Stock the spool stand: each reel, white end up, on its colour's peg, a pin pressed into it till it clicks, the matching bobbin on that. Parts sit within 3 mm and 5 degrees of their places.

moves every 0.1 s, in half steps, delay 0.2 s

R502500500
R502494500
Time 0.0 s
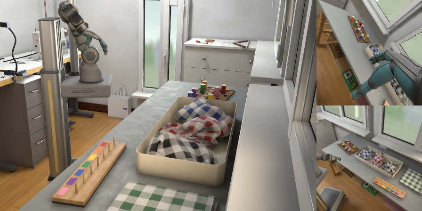C520 R424574643500600500600500508081t513490603i518589604m503590605e376532713

R502480500e500482500
R502460500e500464500
R504444501e502448500
R504436499e502444499
R502438499e502444499
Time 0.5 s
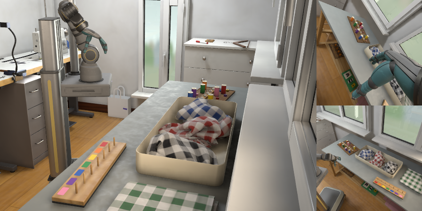C520 R424570643501600500600499508081t513490603i518589604m503590605e376528713

R502446499e500446500
R502464500e498452501
hold
hold
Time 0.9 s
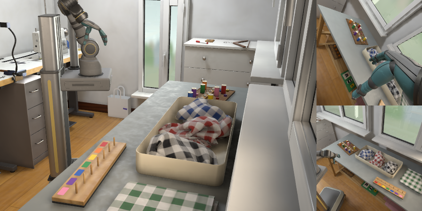C520 R424560643501600500600500508081t513490603i518589604m503590605e376519713

hold
hold
hold
hold
Ri501500500m501500500
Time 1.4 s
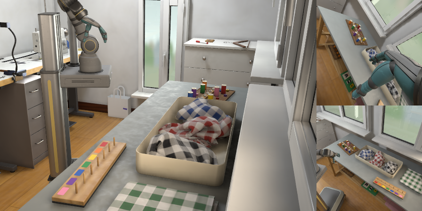C520 R424559643501600500600499508081t513490603i519589604m504590605e376518713

Ri502500500
Rm502500500
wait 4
R530516514500502502500t500502501i500495501m500497500
R557534529499506504500t500508501i500489501m500492500
R585552548500510508500t500512501i500486501m500488500
R598562560500512508500t500512501i500488500m500488500
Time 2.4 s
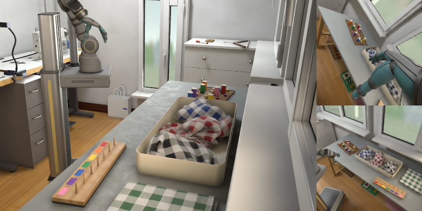C520 R426560644500600500600500508081t513490604i520586605m505588605e377517714

R605568567500512508500i500491500m500488500
R606568572500512508500t500505499i500496500m500495500
R605568576500512506500t500503498i500497500m500495500
R604566580500512506500t500500499i501500500m500499500
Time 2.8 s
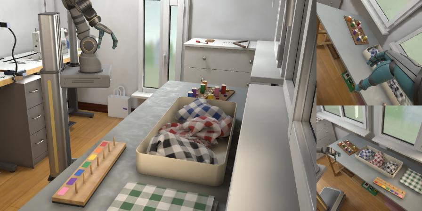C520 R441570654495600500600505501056t513504606i520571606m505573605e381514719

R601564583499512504500t500510500i500492499m500491499
R600562587499512504500t500501500i500499500m500498500
R597562590500514502500t500507500i500497500m500497500
R595560592500514500500t500500499i500503500m500502500
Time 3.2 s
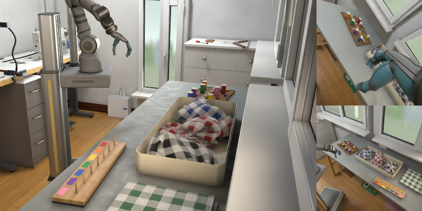C520 R458581667491600500599509494046t513509605i520567605m505568605e385513721

R592558595500512500500
R589558598500512498500t500498500
R586556600500512498500
R585554604499512496500
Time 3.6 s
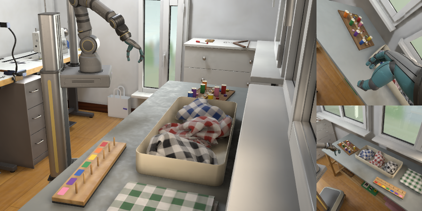C520 R473591682490600500599510487046t513510604i520569605m505569605e392511722

R582552607500512494500
R580552609500512492500
R578550610500512492500
R575548612500512492500
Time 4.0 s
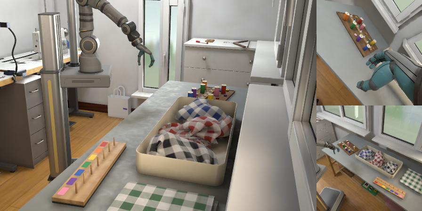C520 R487600699492600500598508480048t513509604i520569605m505569605e403511724

R574546617499512489500
R571546619499514487500
R571546621499514487500
R570544616499514487500
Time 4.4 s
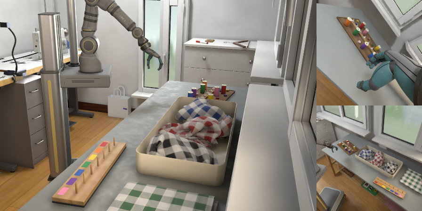C520 R499608717496600500596504473047t513509604i520569605m505569605e415512728

R564540607499512487500
R555532592499510489500
R538520561
R521510530499504496500
